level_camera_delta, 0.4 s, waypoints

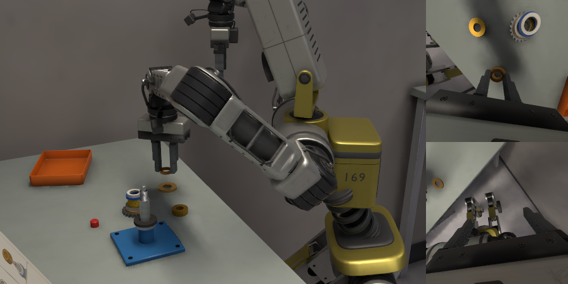R 18 377 1435, 0 100 0, 8 0 100, 110. L -114 538 1173, 1 100 -1, -95 1 30, 28. Base. Camera 607, 0 38 93, 100 1 0

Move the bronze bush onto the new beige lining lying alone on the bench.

R501500501 L502518526501499500490 B500500500
